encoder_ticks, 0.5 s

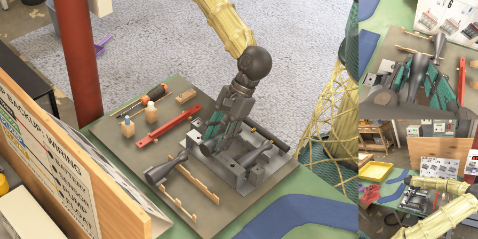R joints 117 62 55 128 62 70 87, 690 -310 134, 48 -13 -87, -27 -96 0, 41. Torso joints 613. Camera 1481 71 1108, -59 -37 -72, -54 84 1
3384,2758,2675,3507,2756,2844,3038,41,613

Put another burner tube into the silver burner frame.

3397,2780,2665,3595,2737,2883,3094,28,613
